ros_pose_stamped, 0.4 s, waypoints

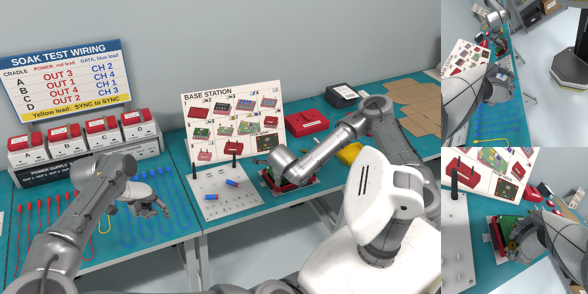R 552 -217 53, 0 0 -100, 58 -82 0, 26, tips 15 30 134, 26 72 135, 7 72 135, -11 44 71. L 512 322 231, 0 14 -99, -6 99 14, 0, tips 27 -85 102, 31 -119 131, 6 -44 70, -11 -41 63. Base. Camera -113 455 998, 65 -40 -65, -54 -84 -1
right_pose: {position: {x: 0.5524, y: -0.2170, z: 0.0533}, orientation: {x: -0.953, y: -0.302, z: 0.001, w: 0.000}}
right_gripper: {position: 0.0257}
right_thumb: {thumb_x: 0.0151, thumb_y: 0.0297, thumb_z: 0.1341}
right_index: {index_x: 0.0261, index_y: 0.0715, index_z: 0.1355}
right_middle: {middle_x: 0.0072, middle_y: 0.0716, middle_z: 0.1349}
right_ring: {ring_x: -0.0109, ring_y: 0.0436, ring_z: 0.0710}
left_pose: {position: {x: 0.5119, y: 0.3221, z: 0.2307}, orientation: {x: -0.032, y: 0.997, z: 0.072, w: 0.003}}
left_gripper: {position: 0.0000}
left_thumb: {thumb_x: 0.0272, thumb_y: -0.0853, thumb_z: 0.1023}
left_index: {index_x: 0.0312, index_y: -0.1188, index_z: 0.1309}
left_middle: {middle_x: 0.0056, middle_y: -0.0436, middle_z: 0.0703}
left_ring: {ring_x: -0.0106, ring_y: -0.0411, ring_z: 0.0633}
base: {forward: 0.0000, left: 0.0000, turn_left: 0.000}

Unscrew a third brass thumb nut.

right_pose: {position: {x: 0.5530, y: -0.2168, z: 0.0527}, orientation: {x: -0.953, y: -0.302, z: 0.004, w: -0.002}}
right_gripper: {position: 0.0199}
right_thumb: {thumb_x: 0.0161, thumb_y: 0.0337, thumb_z: 0.1341}
right_index: {index_x: 0.0261, index_y: 0.0665, index_z: 0.1355}
right_middle: {middle_x: 0.0070, middle_y: 0.0676, middle_z: 0.1352}
right_ring: {ring_x: -0.0109, ring_y: 0.0434, ring_z: 0.0704}
left_pose: {position: {x: 0.5120, y: 0.3217, z: 0.2308}, orientation: {x: -0.033, y: 0.997, z: 0.069, w: 0.002}}
left_thumb: {thumb_x: 0.0273, thumb_y: -0.0855, thumb_z: 0.1026}
left_index: {index_x: 0.0312, index_y: -0.1190, index_z: 0.1309}
left_middle: {middle_x: 0.0063, middle_y: -0.0433, middle_z: 0.0696}
left_ring: {ring_x: -0.0105, ring_y: -0.0402, ring_z: 0.0641}
